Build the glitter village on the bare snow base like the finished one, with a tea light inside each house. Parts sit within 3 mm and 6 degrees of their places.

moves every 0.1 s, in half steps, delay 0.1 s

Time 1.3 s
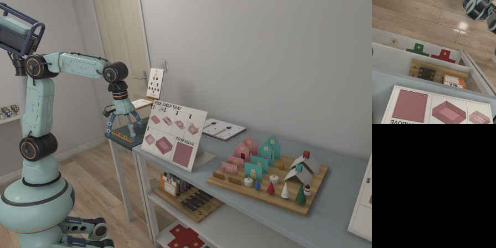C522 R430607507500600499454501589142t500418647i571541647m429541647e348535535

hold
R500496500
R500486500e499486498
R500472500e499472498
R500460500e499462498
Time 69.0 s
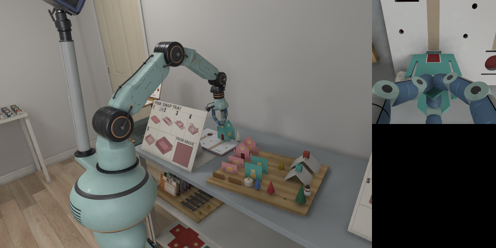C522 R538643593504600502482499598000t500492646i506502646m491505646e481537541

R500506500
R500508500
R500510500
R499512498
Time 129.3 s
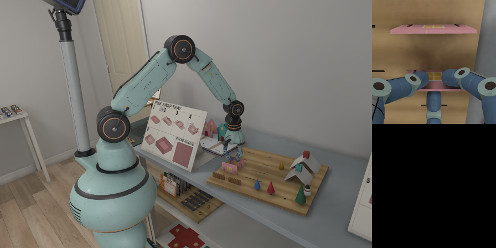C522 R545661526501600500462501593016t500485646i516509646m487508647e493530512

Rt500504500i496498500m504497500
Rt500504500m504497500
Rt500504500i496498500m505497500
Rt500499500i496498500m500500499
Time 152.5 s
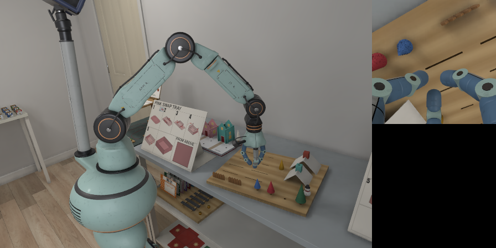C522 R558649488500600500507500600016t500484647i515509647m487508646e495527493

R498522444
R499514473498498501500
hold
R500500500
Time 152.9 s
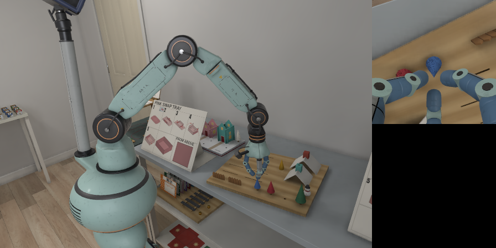C522 R557653478500600500505500600016t500484647i515509647m487508646e497529486

hold
R500500500t500494500i504502500m494503501
R501508502t500492500i506503500m493504501
R501520502
R500536500m497502500
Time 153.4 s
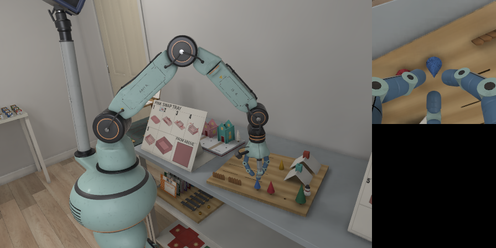C522 R557654478500600499505501600025t500479647i517510647m483510647e497529486

R500546500
R500544500
R500534500
R500518500
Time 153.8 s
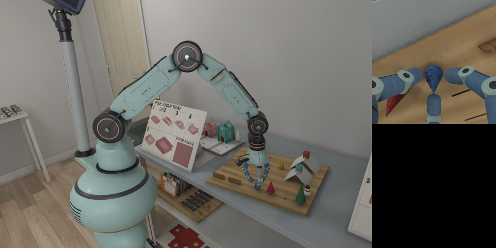C522 R557662478500600499505501600031t500476647i520512647m480512647e501534486

hold
hold
hold
Rt500506500i495497500m505497500
R500502500
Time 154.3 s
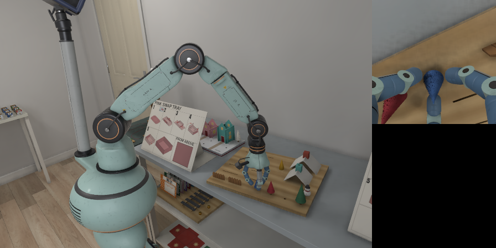C522 R557665478500600499505501600031t500476647i520512647m480512647e502536486

Rt500506500i495497500m505497500
Rt500506500i495497500m505497500
Rt500506500i495497500m505497500
Rt500502499i498499499m502499499
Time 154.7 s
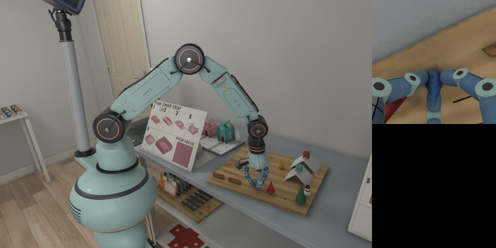C522 R557665478500600499505501600018t500484647i515508647m485509648e502536486

Rt500505497i493496496m507496496
Rt500509494i488493492m512493492
Rt500511494i486492491m515492491
Ri487492492
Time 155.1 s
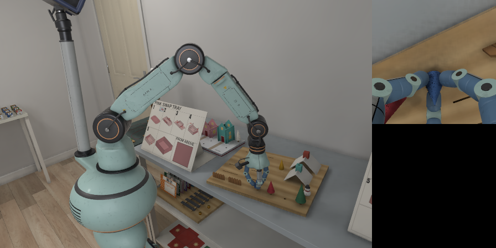C522 R557665478500600499505501600015t500485646i513508646m486508646e502536486

hold
hold
hold
R500492500
R500484500
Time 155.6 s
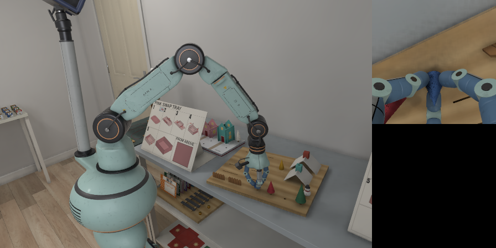C522 R557665478500600499505501600015t500485646i513508646m486508646e502536486

R500478500
R500472500
R500470500
R500472500
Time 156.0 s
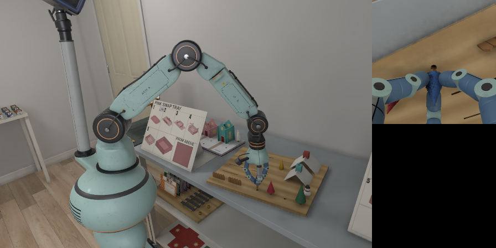C522 R557659478500600499505501600015t500485646i513508646m486508646e500533486

R500482500
hold
hold
R499488517
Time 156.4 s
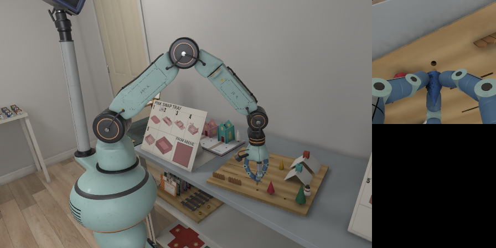C522 R557656478500600499505501600015t500485646i513508646m486508646e498531486

R500474538
R500472570499498498500
R500480595502496499500
R501484609502496499500
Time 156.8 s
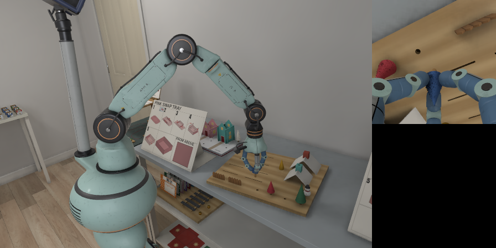C522 R557652489501600499504501600015t500485646i513508646m486508646e496528490

R503484609500496500500
R500484608
R500484608502496499500
R499484610
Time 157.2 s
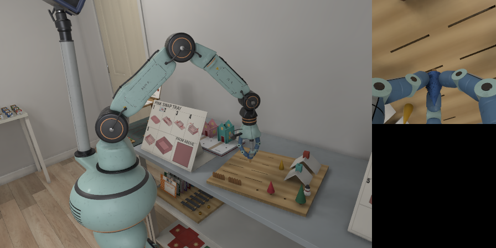C522 R558648513501600499502501600015t500485646i513508646m486508646e494528502

R496484609502496499500
R495484611
R492484608503496501500
R488484608503496501500
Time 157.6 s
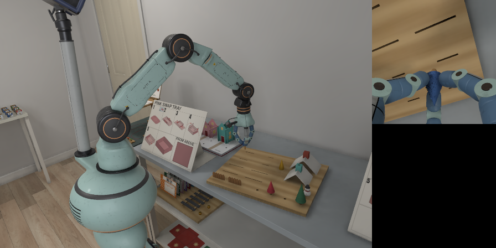C522 R557645537501600500499500600015t500485646i513508646m486508646e492529513

R483484607502496499500
R476484605502496499500
R470484605
R463484603500496500500
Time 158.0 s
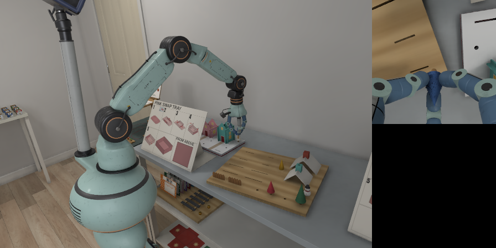C522 R553641560501600501496499600015t500485646i513508646m486508646e489531523

R453484598500496500500
R441484589502496499500
R431484584
R424486580503496501500
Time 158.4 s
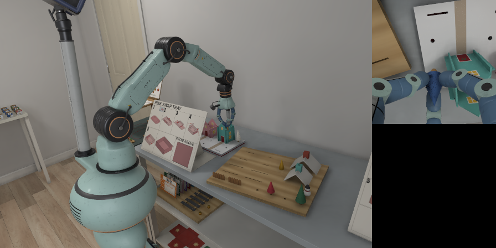C522 R542638581502600501493499600015t500485646i513508646m486508646e483532533

R422488577
R429498566500498500500
R442514553500498500500
R461542536
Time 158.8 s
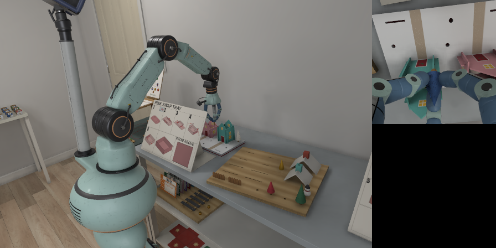C522 R526636596502600501492499600015t500485646i513508646m486508646e475530539

R479568520
R492588509
R499592503
R500574500
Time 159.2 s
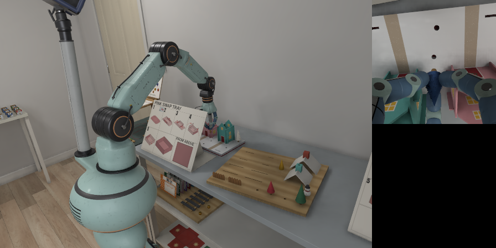C522 R522652600501600501491499600015t500485646i513508646m486508646e475537546

R499548498
R499524498
hold
hold
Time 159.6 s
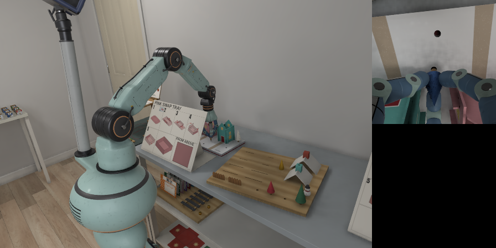C522 R522661600501600501491499600015t500485646i513508646m486508646e478543548

hold
R502500499500498500500
R502502499
R500506500
R500508500
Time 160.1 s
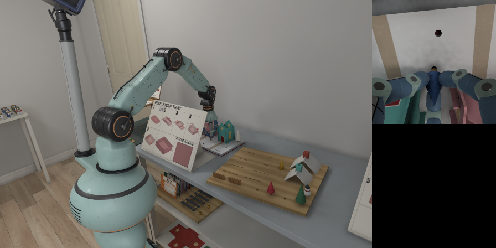C522 R522661600501600501490499600015t500485646i513508646m486508646e478544548

R500512500
R500512500502500499500
R500510500
R500506500
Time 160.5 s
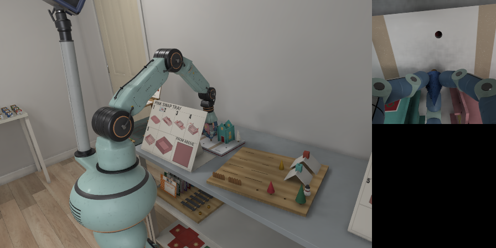C522 R522664600502600502490498600015t500485646i513508646m486508646e479545549

hold
hold
hold
R500502500t500505498i494496497m507496497
Rt500501500i499500500m501500500
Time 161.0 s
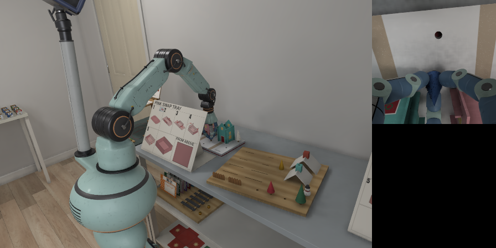C522 R522664600502600502490498600015t500485646i513508646m486508646e479545549

Rt500498500i502501500m498501500
Rt500496500i503502500m497502500
Rt500489499i509505499m491505499
R500498500t500485500i513508500m487508500
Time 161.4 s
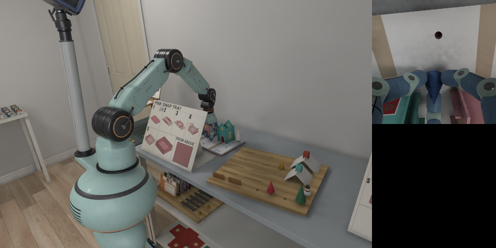C522 R522665600502600502490498600022t500481646i516509646m484509647e479545549

R500488500i511506500m489506500
R500472500
R500452500
R500434500
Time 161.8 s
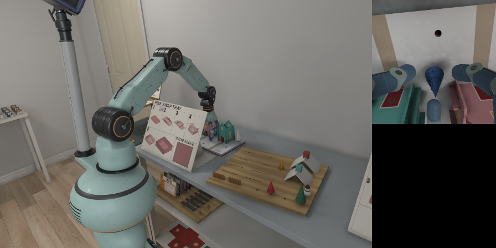C522 R522660600502600502490498600048t500468647i528516646m472516647e478543548

R501418497
R505408496
R516422486
R529444473
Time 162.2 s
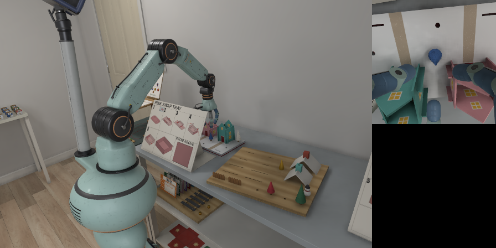C522 R523643600502600503490498599049t500467647i528516646m471516647e475534544

R551470456
R566488440
R571502428498502501500
R569506422
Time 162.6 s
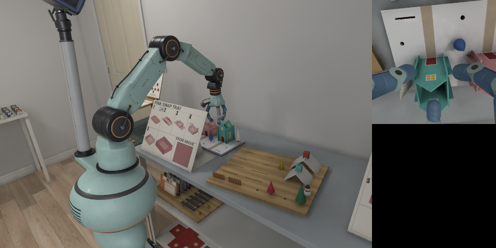C522 R534637589502600502491498600049t500467647i528516646m471516647e477531537

R566506415
R561506412
R554506410
R549506406
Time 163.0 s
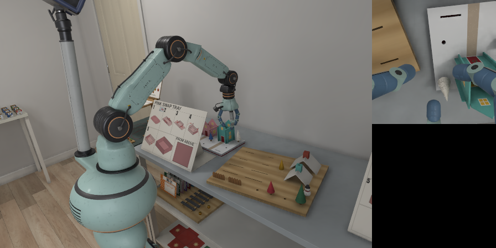C522 R548638570501600502491498600049t500467647i528516646m471516647e484531529

R543506403
R538508401498502501500
R533508398
R529506397
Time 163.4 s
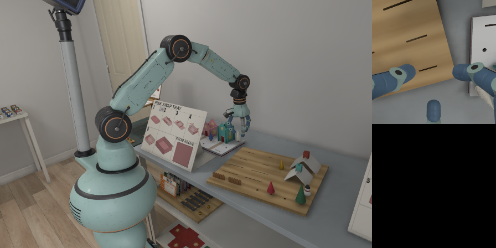C522 R557640549501600501492499600049t500467647i528516646m471516647e489530520

R526506396
R523506398
R518506395497502499500
R515506394
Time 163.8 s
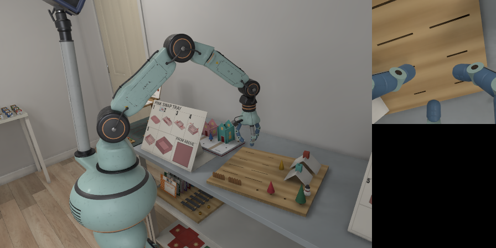C522 R562641526501600501492499600049t500467647i528516646m471516647e493529510

R513506394
R511506395
R511506393
R512506392
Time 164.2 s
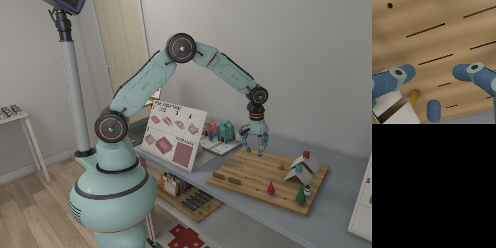C522 R565643503501600501493499600049t500467647i528516646m471516647e495528499

R513506394
R512508399
R511514401498502501500
R511520414
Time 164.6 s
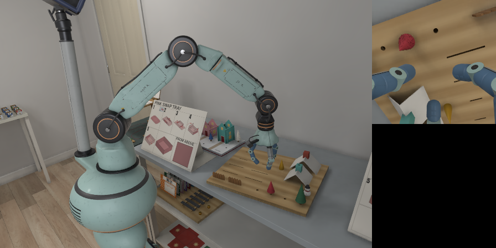C522 R567644480501600501493499600049t500467647i528516646m471516647e497529488

R508530442
R502534470
R501524489
hold
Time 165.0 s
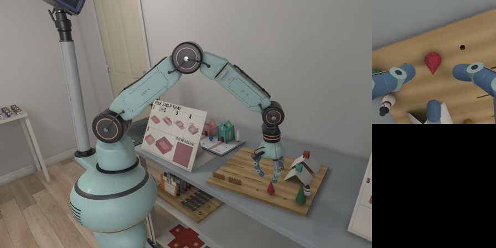C522 R568650469500600500494500600049t500467647i528516646m471516647e501534481

hold
hold
R500520500t500505500i496498500m504498500
R500540500
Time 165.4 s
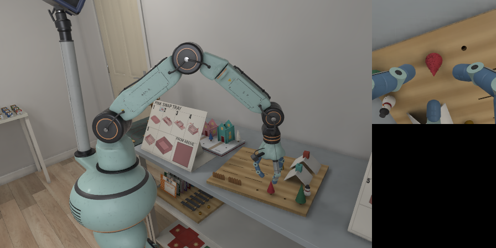C522 R569651469501600500494500600049t500467647i528516646m471516647e501535481

R500550500t500505500m504498500
R500546500t500505500i496498500m504498500
R498540501t500505500m504498500
R500530500t500505500i496498500m504498500
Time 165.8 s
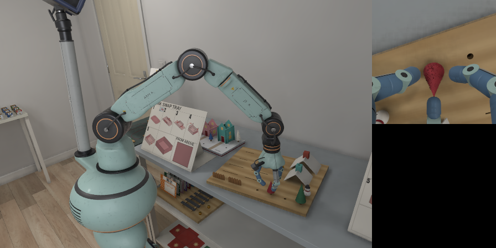C522 R569661469501600500494500600037t500475646i524514646m477513647e504540481

R500516500t500505500i496498500m504498500
Rt500505500m504498500
Rt500505500i496498500m504498500
Rt500505500i497498500m504498500
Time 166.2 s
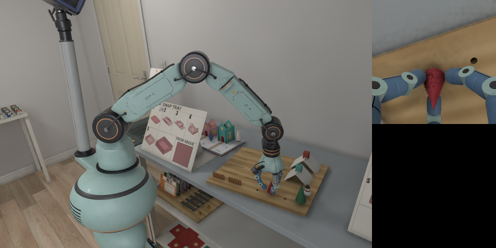C522 R569664469501600500494500600026t500481646i520512646m481511647e506542481

Rt500505500i496498500m504497500
Rt500505500i496498500m504497500
Rt500501499i498499499m502499499
Rt500505497i494496497m508496496
Rt500509495i489493494m513493493
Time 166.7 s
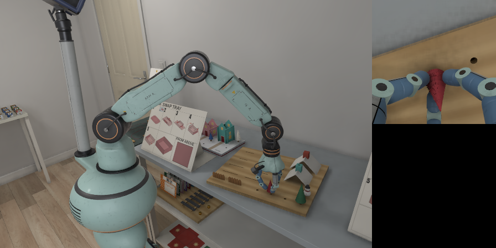C522 R569664469501600500494500600020t500485647i517510647m484509647e506542481

Rt500511495i487492493m514492492
Rt500510495
Rm512493493
hold
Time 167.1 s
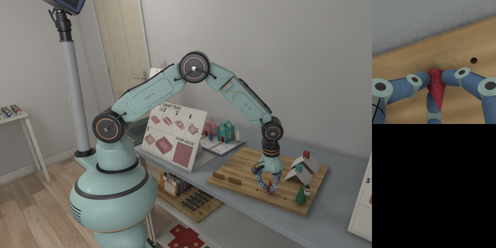C522 R569664469501600500494500600017t500486646i516509646m485509646e506542481

hold
R500492500
R500484500
R500478500
R500474500
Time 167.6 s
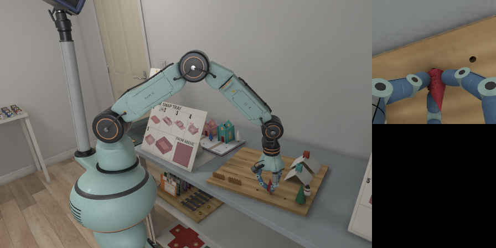C522 R569663469501600500494500600017t500486646i516509646m485509646e505541481

R500470500
R500470500
R500480500
hold
